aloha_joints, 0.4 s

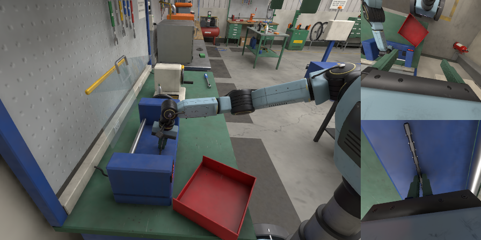R joints 59 20 -44 39 -135 76 -82, 632 -311 75, 19 0 -98, 98 0 19, 9. L joints 150 -6 -113 44 -28 115 -128, 356 -18 671, 0 0 -100, 0 100 0, 110. Torso joints 379. Camera 519 354 673, 3 -83 -55, -100 -6 2
[2.625, -0.107, -1.973, 0.772, -0.480, 2.008, -2.231, 1.00, 1.038, 0.353, -0.776, 0.677, -2.353, 1.323, -1.425, 0.08, 0.379]

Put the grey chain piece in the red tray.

[2.625, -0.108, -1.973, 0.770, -0.480, 2.009, -2.231, 1.00, 1.028, 0.456, -0.769, 0.938, -2.323, 1.484, -1.325, 0.00, 0.380]
